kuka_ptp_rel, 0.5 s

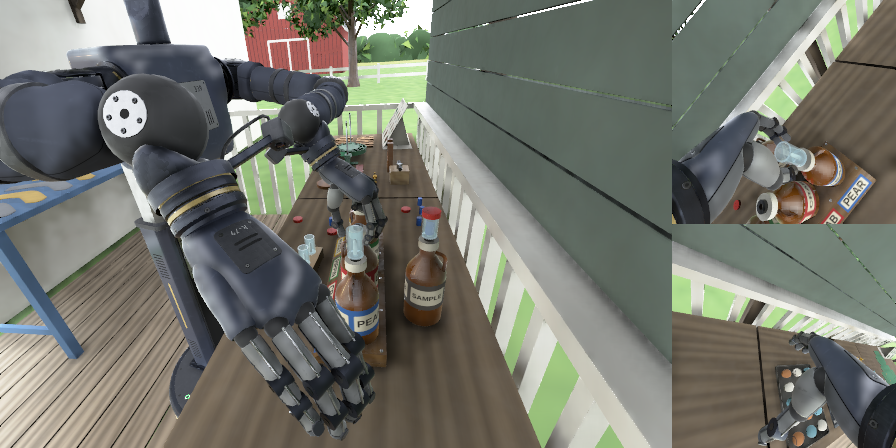R joints 91 65 -90 85 66 -62 44, 631 -441 347, 0 0 -100, 95 -30 0, 96, tips 15 -26 115, 21 120 115, 4 120 116, -13 121 113, -28 116 93. L joints 82 -2 -89 77 46 -81 79, 573 -133 288, 0 0 -100, -100 6 0, 38, tips 14 -21 124, 24 -74 126, 6 -73 125, -10 -41 58, -22 -41 52. Torso joints 783. Base. Camera 753 -597 583, -37 80 -48, 92 39 -6

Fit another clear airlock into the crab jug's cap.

R: PTP_REL {A1 0.01, A2 0.05, A3 0.00, A4 0.07, A5 -0.01, A6 -0.01, A7 0.02}
L: PTP_REL {A1 1.15, A2 0.00, A3 1.18, A4 0.36, A5 0.96, A6 -1.25, A7 -0.66}
L: GRIP(39.8)
L: SET_ring({ring_x 0.1, ring_y -1.0, ring_z 4.3})
L: SET_little({little_x -0.8, little_y 0.0, little_z 2.9})
